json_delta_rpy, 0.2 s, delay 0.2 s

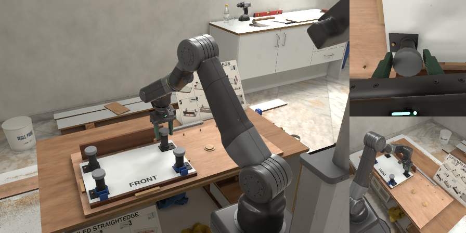R 621 114 932, 0 0 -100, -12 99 0, 57. Base. Camera -508 520 1671, 81 -33 -48, -39 -92 -3

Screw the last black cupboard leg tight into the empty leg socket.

{"arm": {"rotation": {"roll": 0.0, "pitch": 0.1, "yaw": 25.3}}}
